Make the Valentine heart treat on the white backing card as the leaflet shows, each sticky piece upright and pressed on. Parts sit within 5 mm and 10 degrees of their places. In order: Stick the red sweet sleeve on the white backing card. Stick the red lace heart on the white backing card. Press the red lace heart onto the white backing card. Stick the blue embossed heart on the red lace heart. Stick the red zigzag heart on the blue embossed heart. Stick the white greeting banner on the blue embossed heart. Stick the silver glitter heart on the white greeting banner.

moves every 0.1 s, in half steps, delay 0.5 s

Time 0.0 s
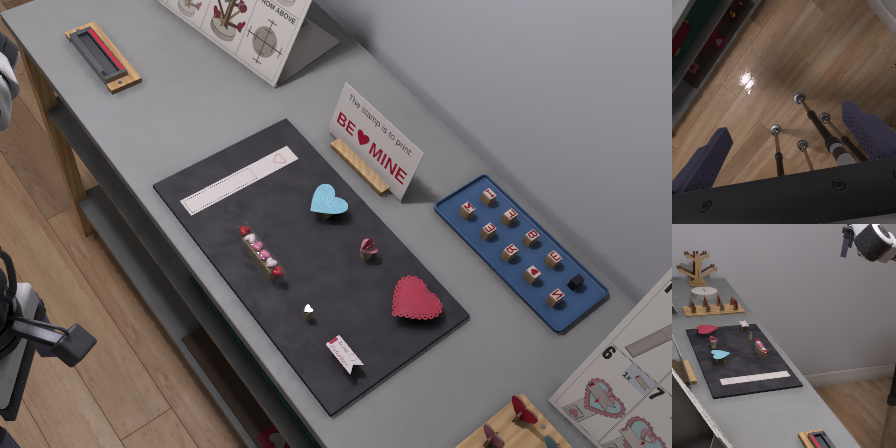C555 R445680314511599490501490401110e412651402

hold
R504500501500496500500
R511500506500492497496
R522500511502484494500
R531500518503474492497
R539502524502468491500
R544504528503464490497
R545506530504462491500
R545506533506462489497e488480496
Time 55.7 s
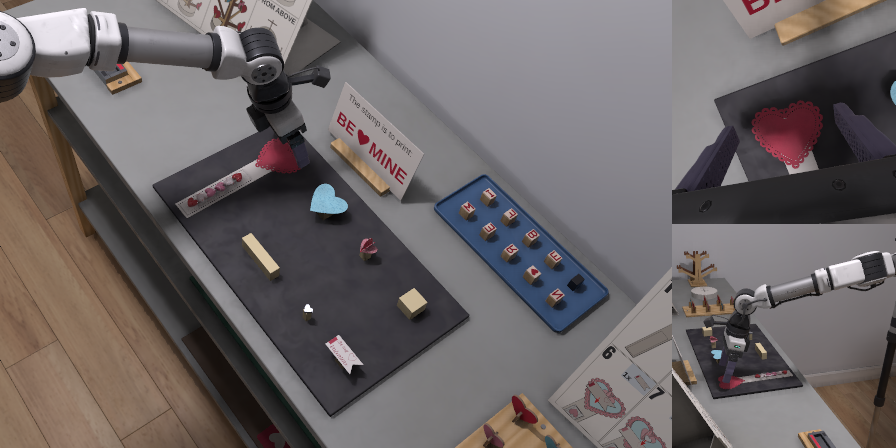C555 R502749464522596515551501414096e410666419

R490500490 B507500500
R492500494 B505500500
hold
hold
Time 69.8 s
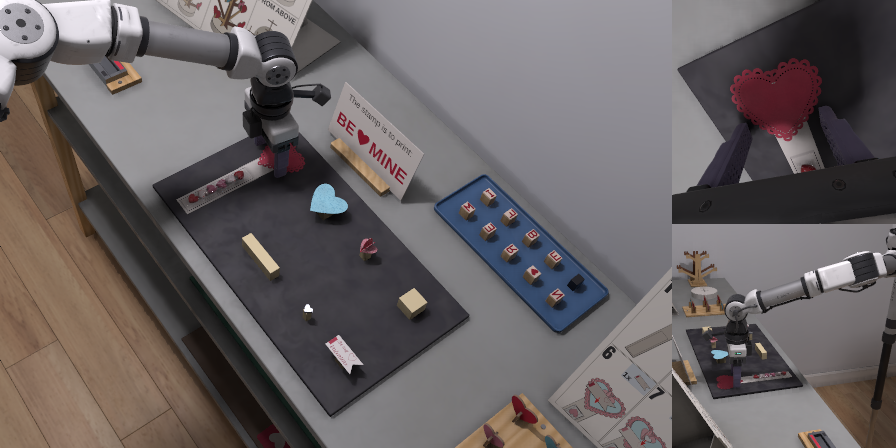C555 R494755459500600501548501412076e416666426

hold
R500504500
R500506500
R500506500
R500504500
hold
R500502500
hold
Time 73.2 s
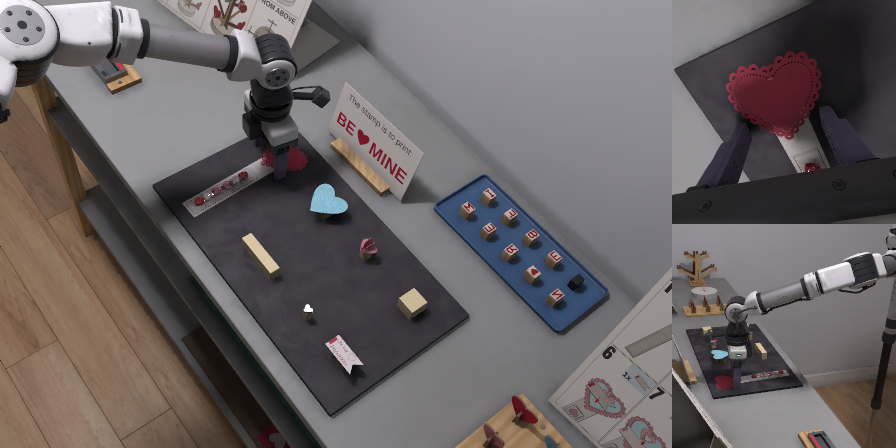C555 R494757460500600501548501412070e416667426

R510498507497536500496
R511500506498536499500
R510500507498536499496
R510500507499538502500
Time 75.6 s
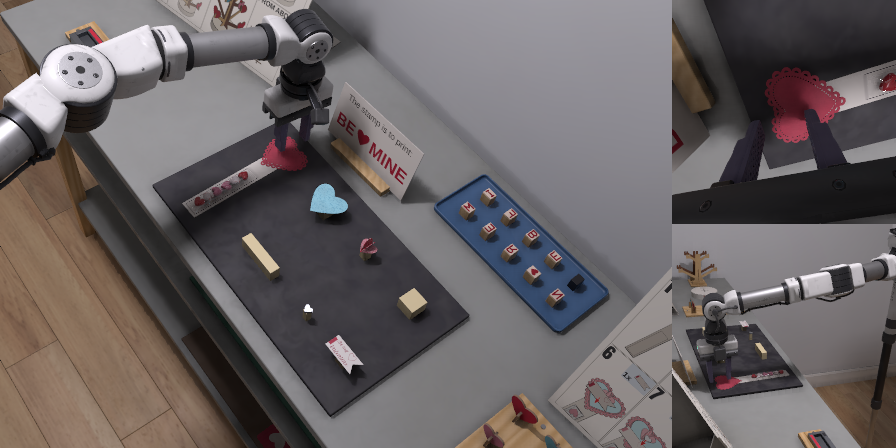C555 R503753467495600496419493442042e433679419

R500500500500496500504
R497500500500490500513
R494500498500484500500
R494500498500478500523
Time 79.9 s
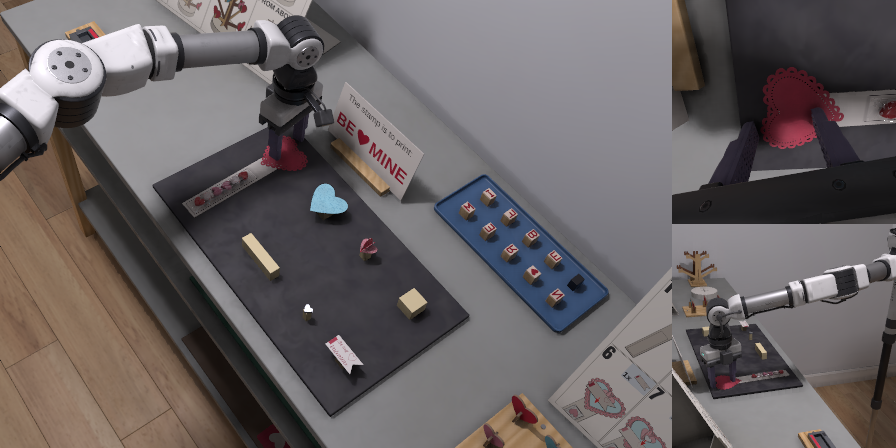C555 R501756467496600496438494422054e429679421

hold
hold
hold
R500500500502500497500
R498500499505500496497
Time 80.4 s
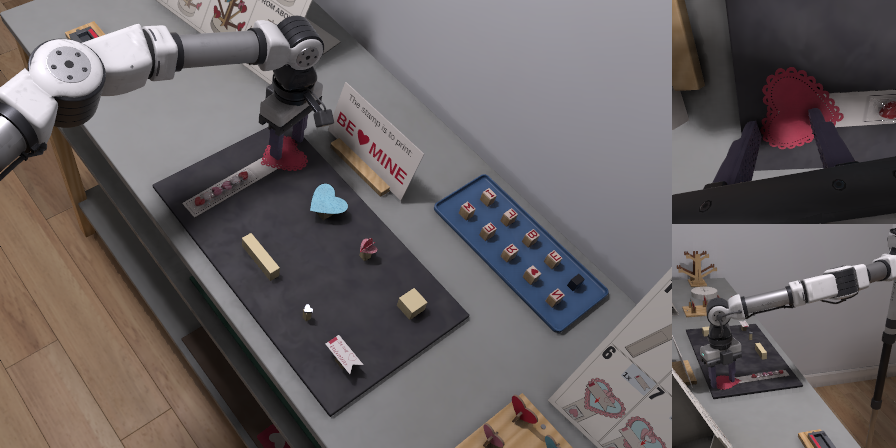C555 R501756467496600496438494422050e429679421

R498500499506500495500
R500500500506500495500
hold
hold
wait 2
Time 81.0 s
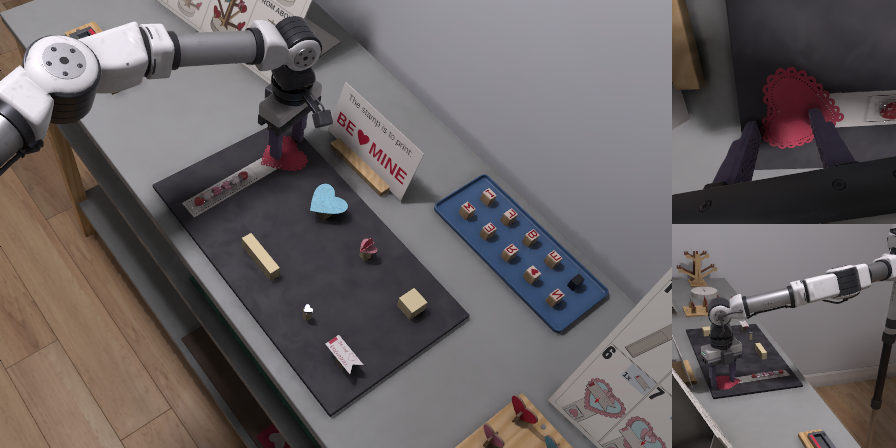C555 R501756467498600497438497422050e427678422

R502496501500494500500
R502492501500486500500
R502490501500478500500
R500490500498470499500
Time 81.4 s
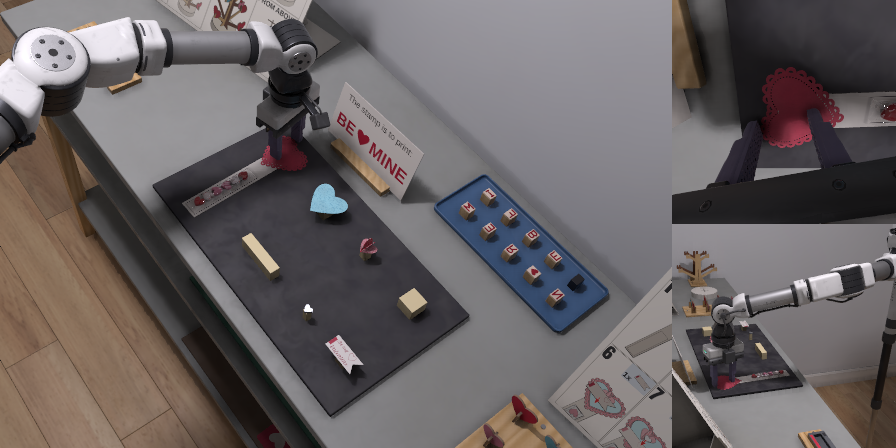C555 R501756467500600500438500422047e424676423

R498492499498464499500
R498494499498462499503
R497496498500462500500
R497498498499462502500
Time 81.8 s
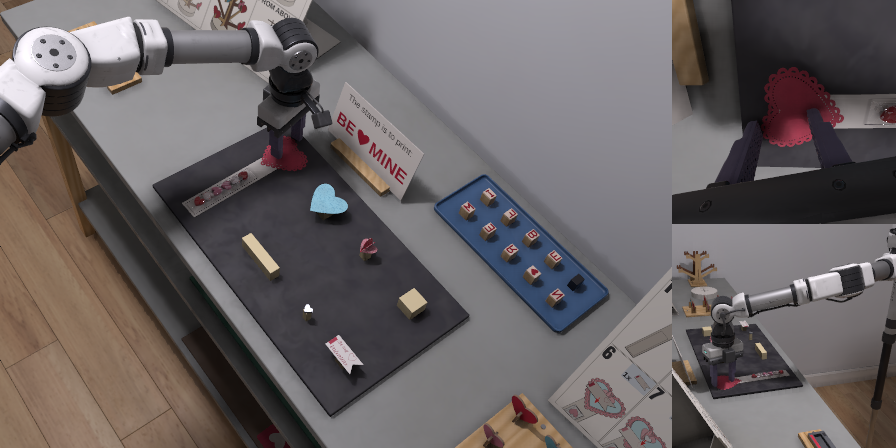C555 R501755467500600500441500419047e425676423

R498500496497462500500
R498500496498462499500
R497500498500460500500
R498498496499460502500
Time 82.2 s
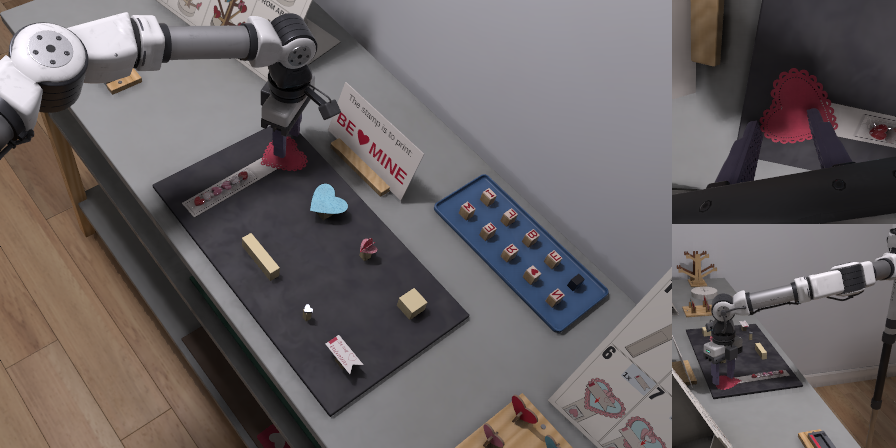C555 R501753467501600499463500407047e424675423

R498500496497462500503
R497500498498462499500
R497500498498462499500
R495500496497462500503
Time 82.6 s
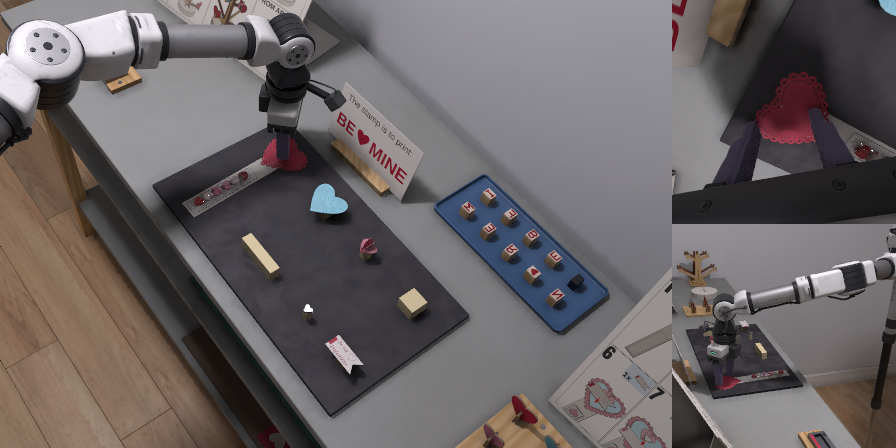C555 R500753466501600499491499400050e423674424

R495500496499462502500
R494500498500462500500
R495500496500460500500
R495500496498460499500
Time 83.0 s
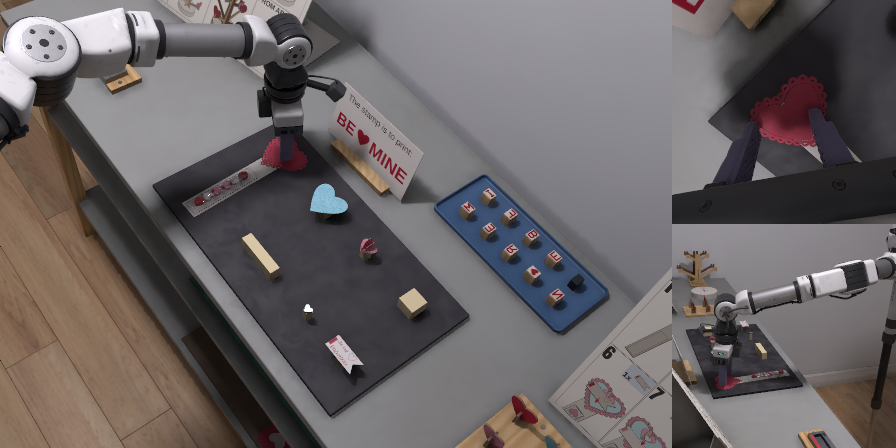C555 R500753465502600498520498402050e422673424

R495498496497462500500
R495500496497462500500
R495500496499462502500
R494500495500462500500
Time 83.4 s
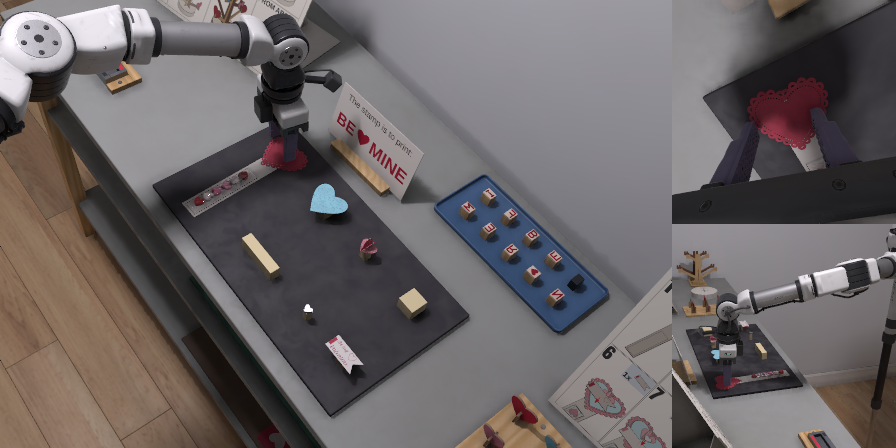C555 R499753465503600498547497412053e420672425

R494500495498462499500
R494502495498462499500
R495504496497464500500
R495506496499468502500
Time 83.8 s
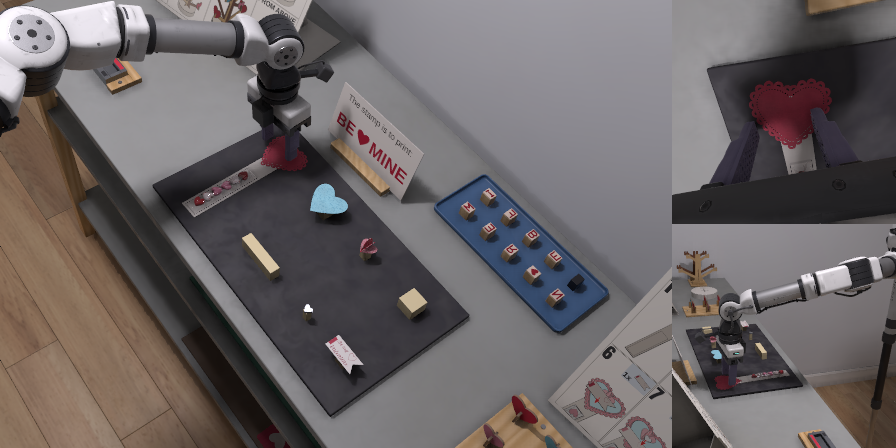C555 R498753464504600497570495429053e418670425

R497508498500478500500
R498506499500488500500
R499504502500494500500
R500502500
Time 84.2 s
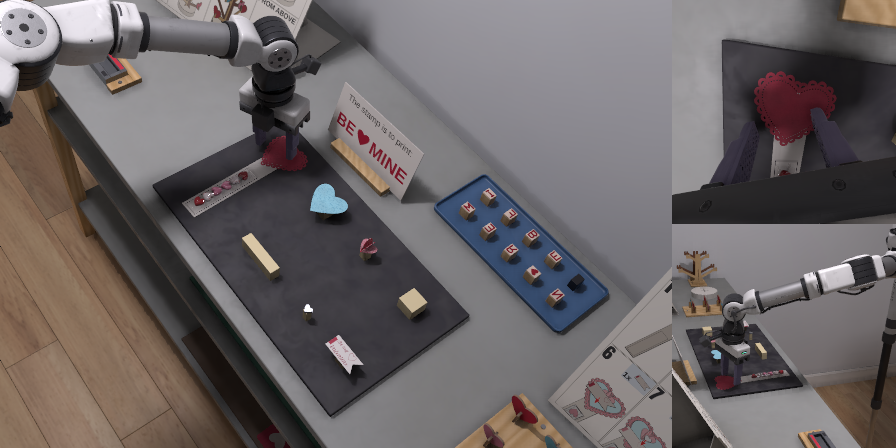C555 R496753463505600498587494452053e416668426

hold
hold
hold
R500504500
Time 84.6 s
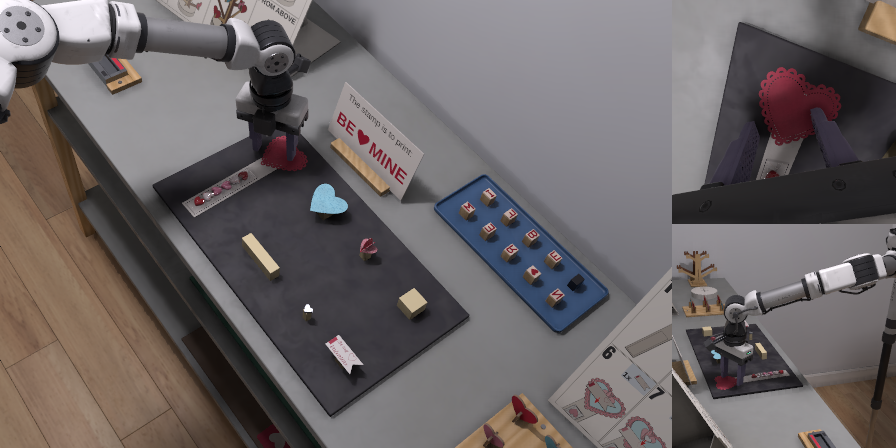C555 R496754462505600498594494468053e415668426

R500510500498498499500
hold
R500504500
R501502498
hold
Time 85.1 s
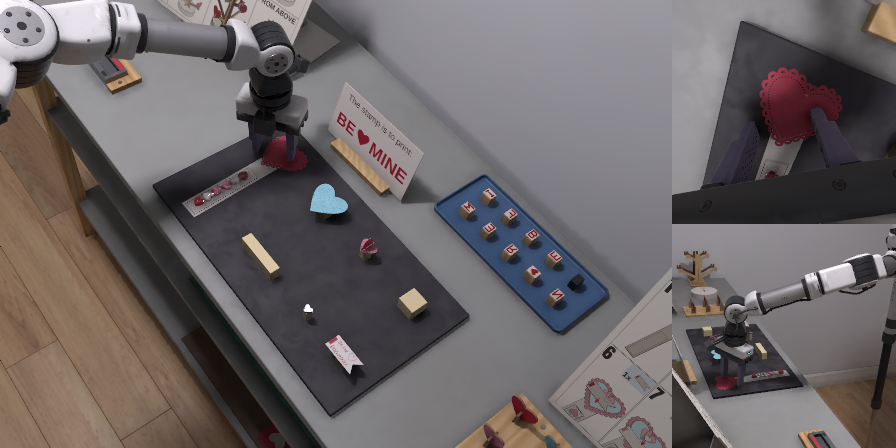C555 R496755462505600498595494469053e415668426

hold
hold
hold
R500502500500500500495
hold
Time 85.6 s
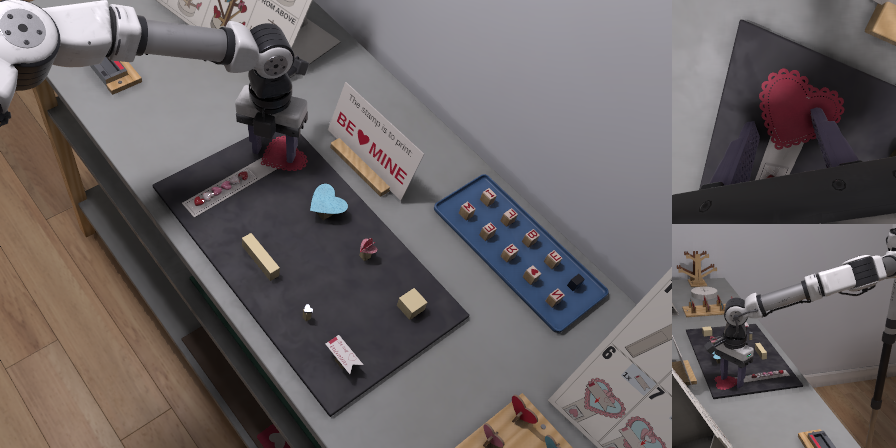C555 R496756462506600498595494470053e415669426

hold
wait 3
R500502500500500500496
hold
hold
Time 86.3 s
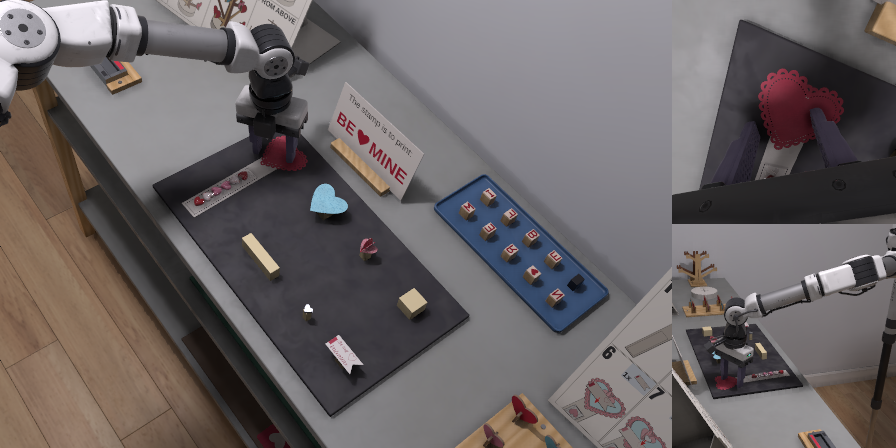C555 R496756462506600498595494469048e416669426

hold
R500502500502500507500
R500500500503500512500
R500500500504500515500
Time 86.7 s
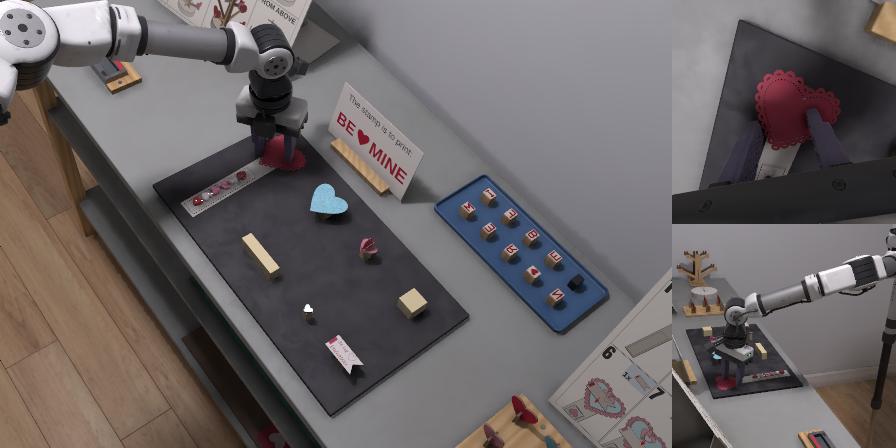C555 R496756462506600498595494469045e415669426

R500500500503500512500
R500502500503500510500
hold
hold
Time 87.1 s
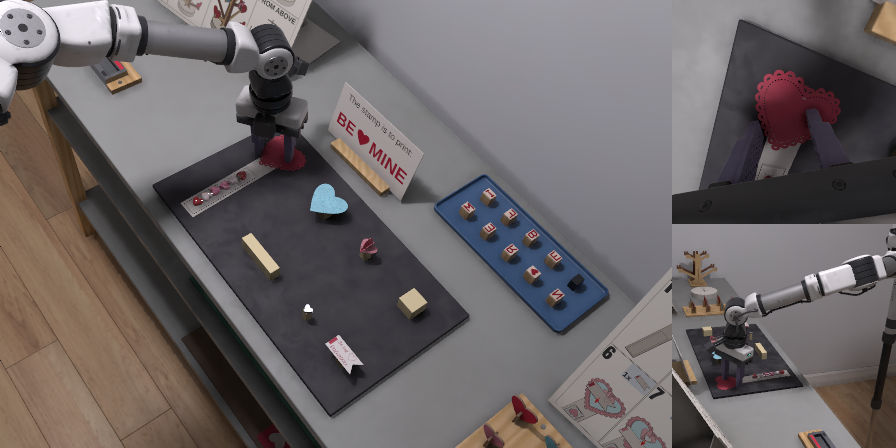C555 R496756462505600499595495469045e416668426

R500502500501500506500
R500500500503500512497
R500500500505500516500
R500498500505500514500
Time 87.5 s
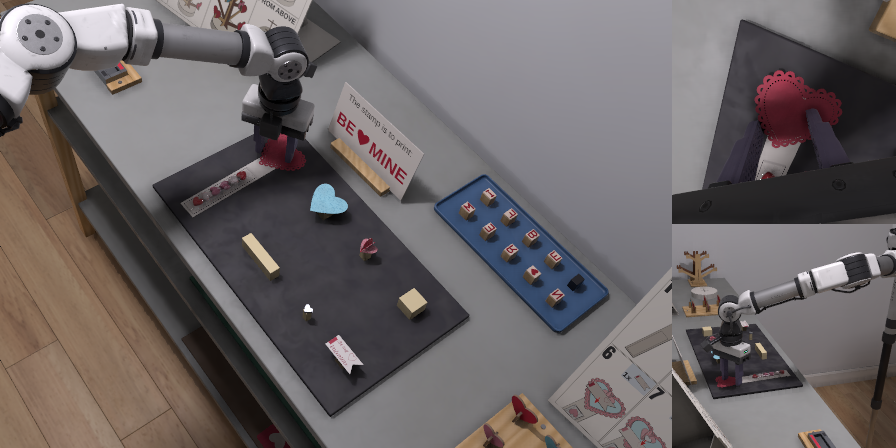C555 R496755462496600501595504469045e421668424

R500500500504500508500
hold
hold
hold
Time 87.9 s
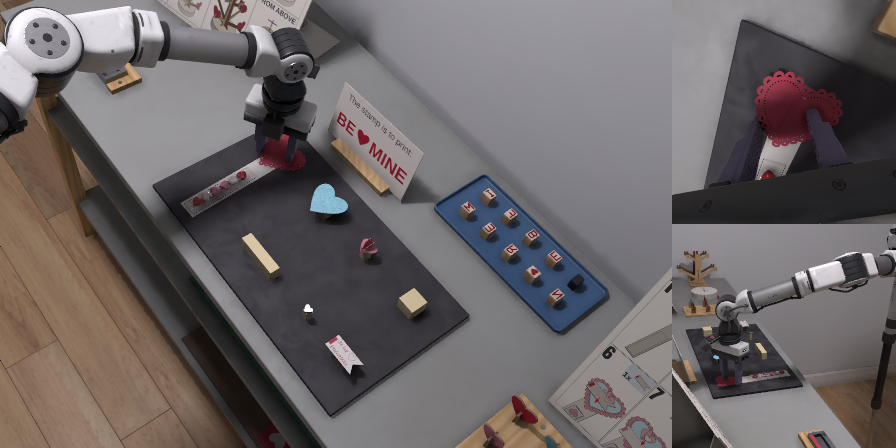C555 R496755462491600502595509470045e424668423

hold
R500502500499500502509
hold
R500502500500500500500
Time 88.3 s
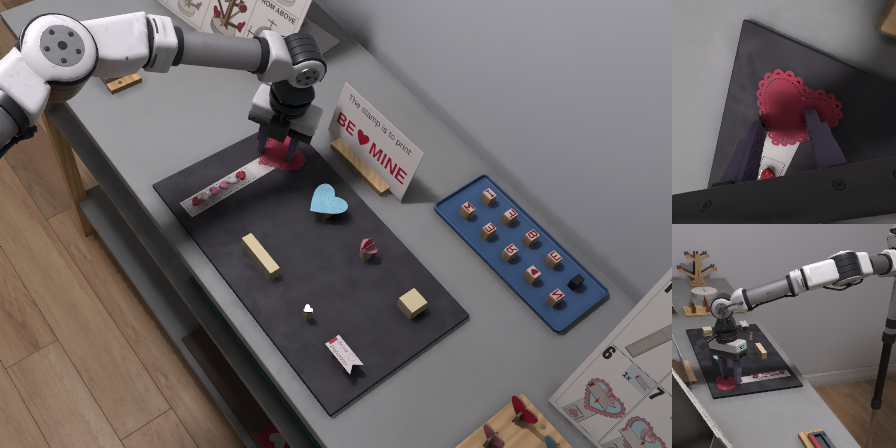C555 R496755462485599505594516470042e428668421

hold
hold
hold
R500504500498500493500
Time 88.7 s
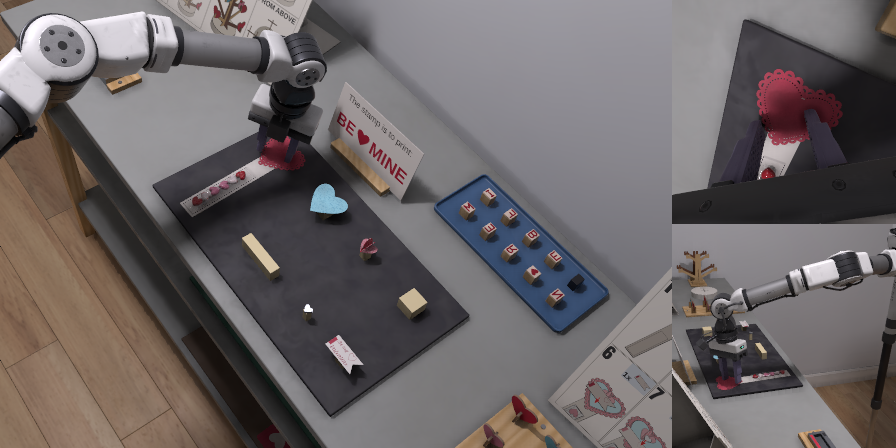C555 R496755462485599505594516470042e428669421

R500508500495500484500
R500510500491500476500
R500510500490500473500
R500508500494500478500
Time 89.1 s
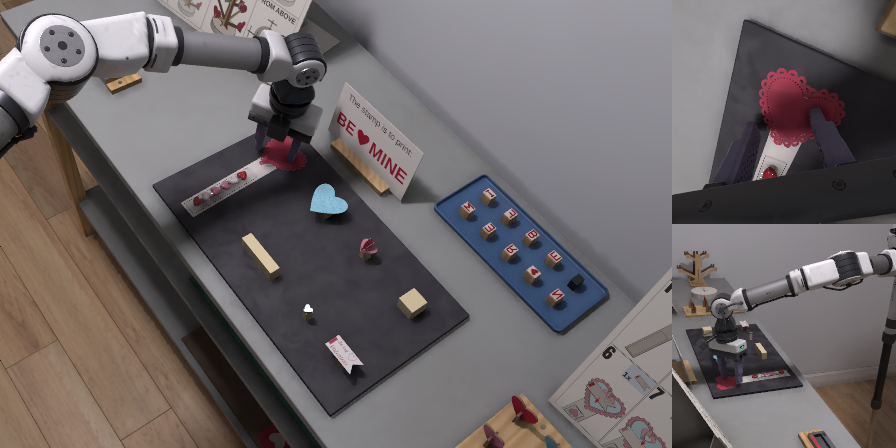C555 R496755462485599505594516470050e428669421

R500506500496500489500
hold
hold
R500504500500500500495
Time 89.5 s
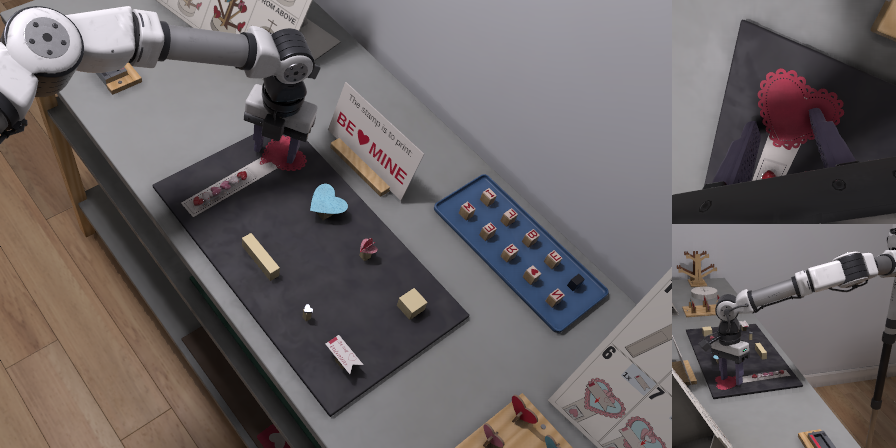C555 R496755462496600501595505470050e422668424

hold
hold
hold
hold
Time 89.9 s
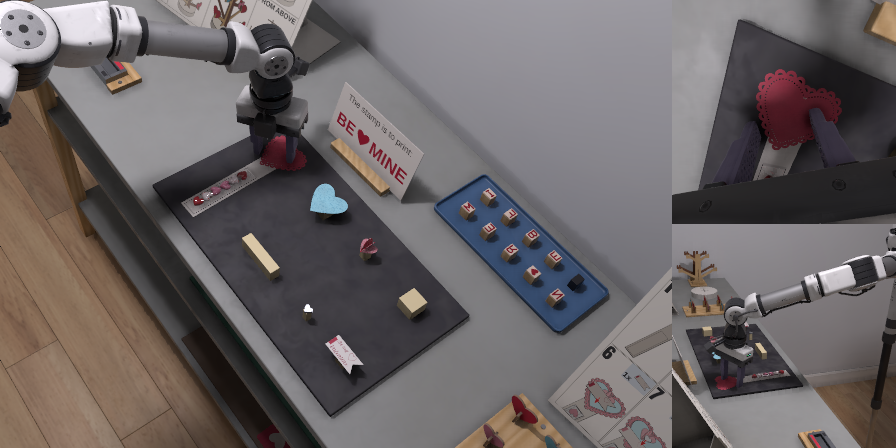C555 R496756462506600498595494469051e416669426

hold
R500502500501500506500
R500500500504500511500
R501500498505500514500
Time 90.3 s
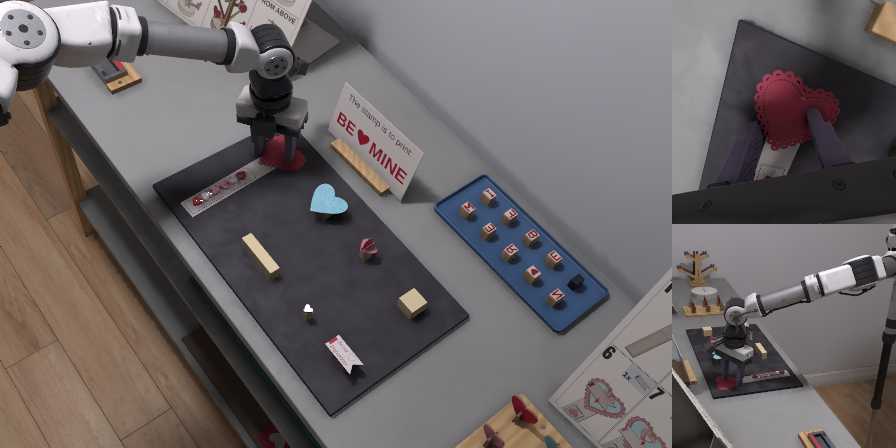C555 R496756462506600498595494470046e416669426

R501500498503500512500
hold
hold
hold
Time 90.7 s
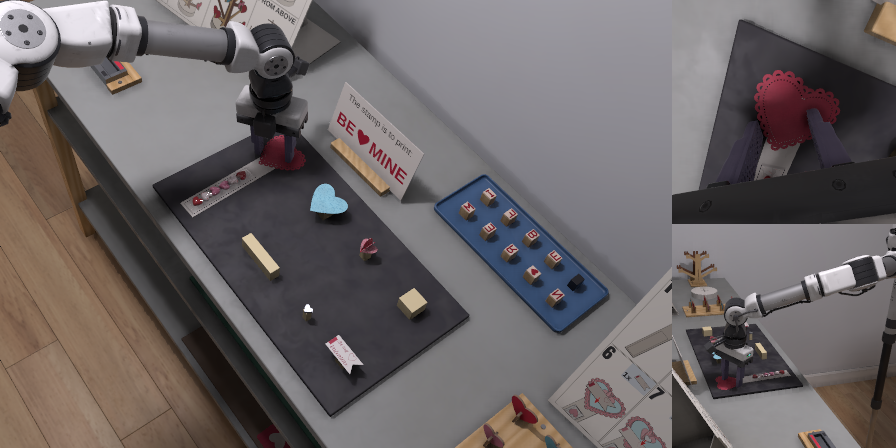C555 R496756462505600498595495470046e416669426

R500502500502500501497
R500502500500500503496
R500502500501500506500
R500502500502500507500
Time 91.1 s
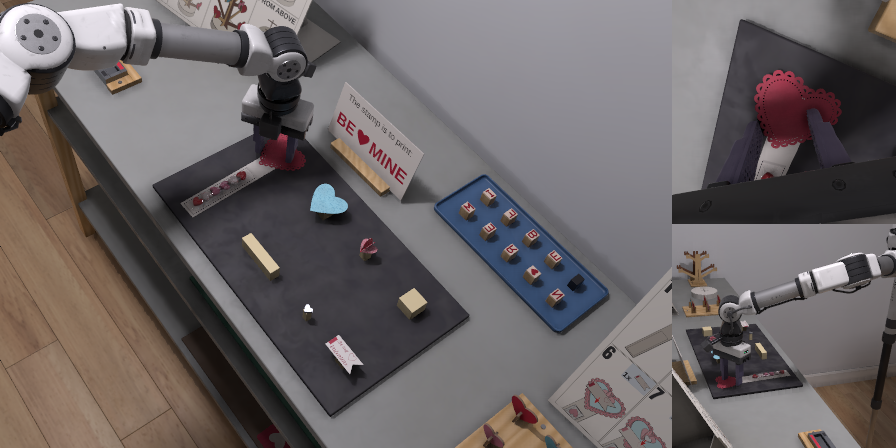C555 R496756462497600500595503470046e421668424

R500502500502500507500
R500502500503500510497
R500502500503500510500
R500502500503500510500
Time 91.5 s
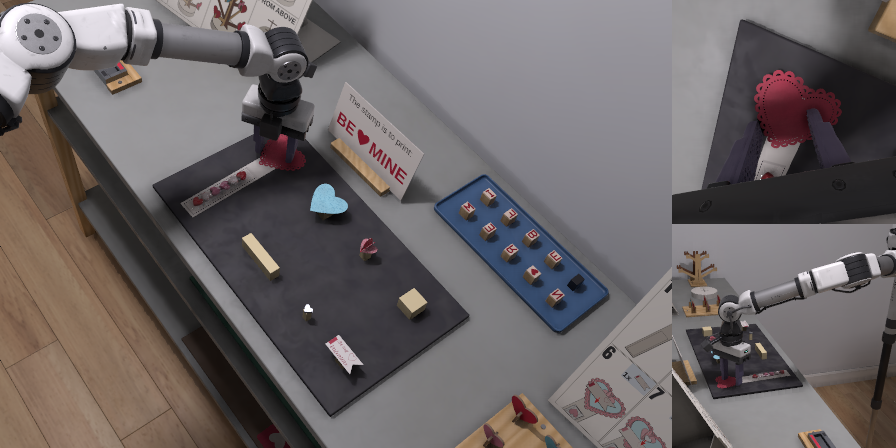C555 R496755462497600501595504470046e421668424

R500502500503500510500
R500502500503500510500
R500502500503502510500
R500502500503502510500
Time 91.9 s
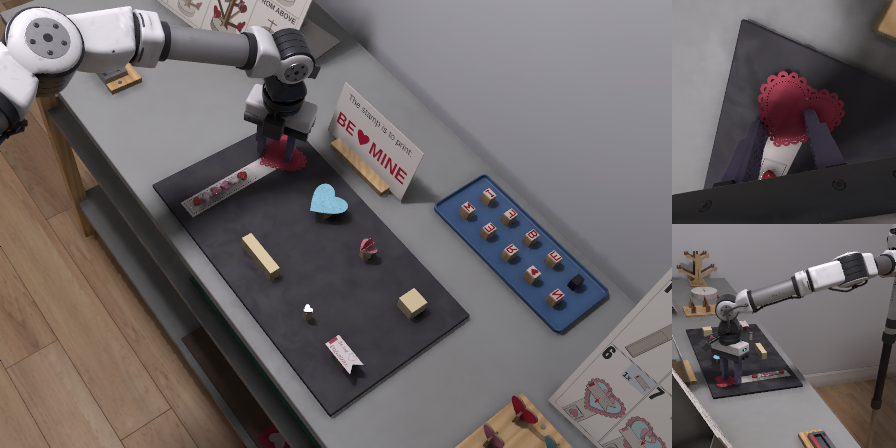C555 R496755462491600503595509470040e424668423

hold
R500504500500500503500
hold
hold
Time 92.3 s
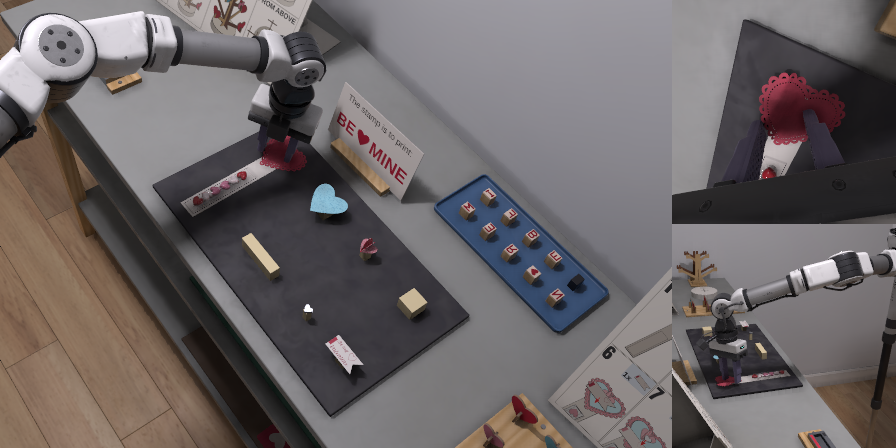C555 R496755462485599505594516470039e428669421

R500504500499500502497
R500504500499500502496
hold
R501502498502500501500
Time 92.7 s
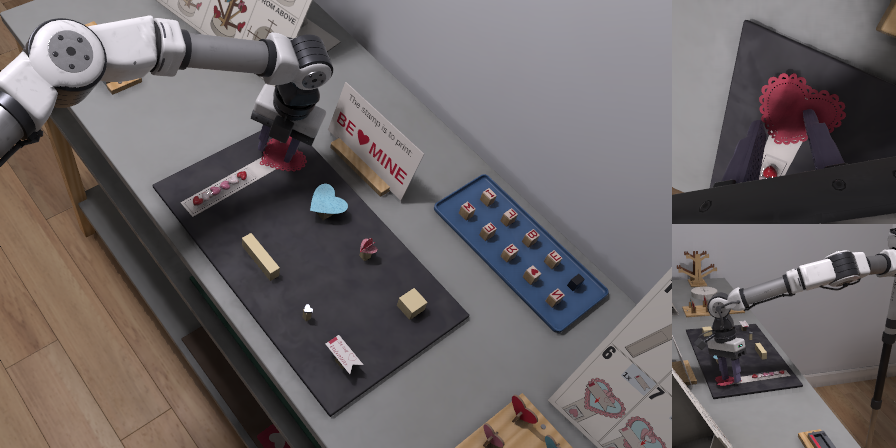C555 R496754462481598506593520470039e431669420

R501504498500500503497
R501504498500500503500
hold
hold
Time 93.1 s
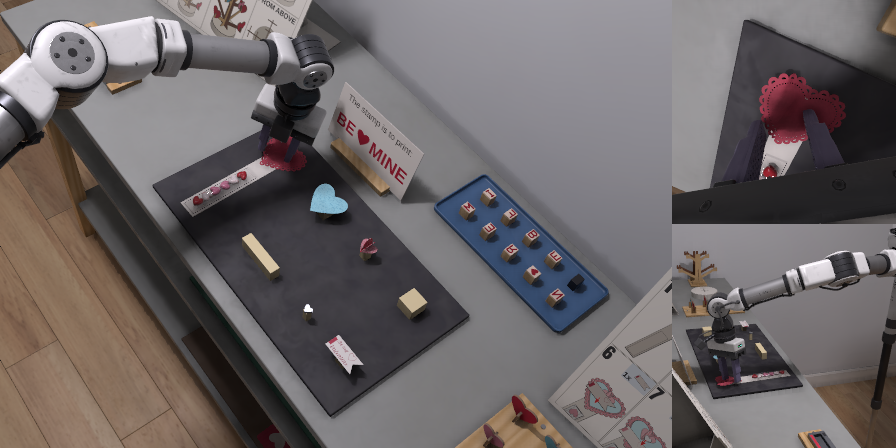C555 R496754462480598506593520470039e431669420

hold
hold
R502504501498510496500
R500504503498520493500
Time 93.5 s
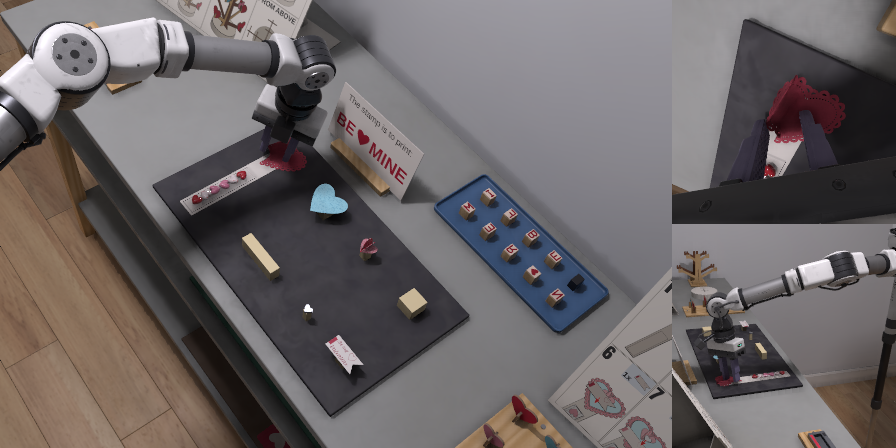C555 R496754462479598506593522471032e432670419

R500504503496526492500
R502504504496528492500
R503504502496528492500
R503504502496526492500
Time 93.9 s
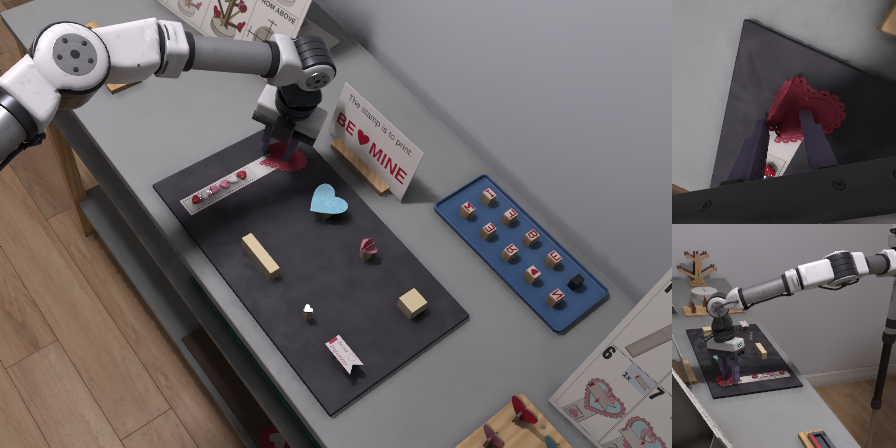C555 R496754462479598506593522471032e432670419

R502504501496518495500
hold
hold
R498504499497492498500
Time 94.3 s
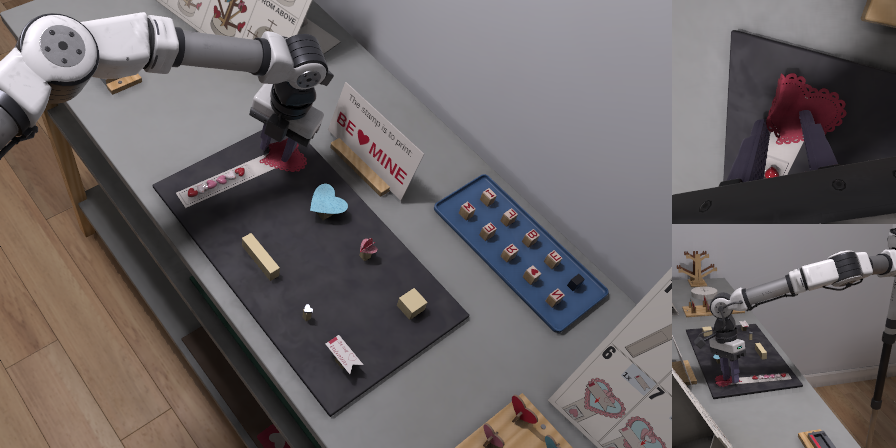C555 R496755463485599507588516455032e428668421

R498504499495482494500
R498504499494480491500
R500506497494480491500e486496505
R498504499496480492500
